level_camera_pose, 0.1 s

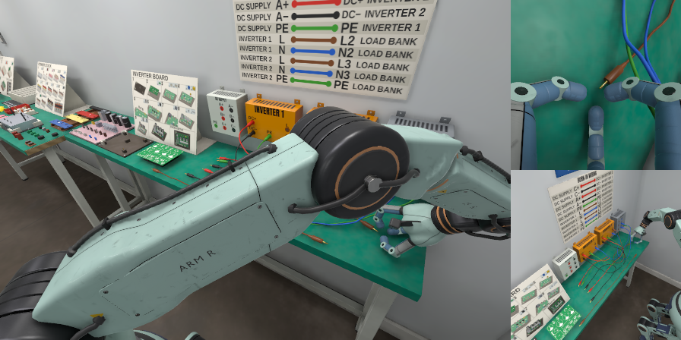R 294 506 406, -39 79 47, 42 -30 86, 22, tips 0 -20 133, 16 9 132, -16 10 133. Camera 519, -4 58 81, 100 6 0
R573626351461579547542470586022t500500500i500500500m500500500

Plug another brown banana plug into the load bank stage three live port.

R573626352461579547543470585026t500499500i502501500m498501500
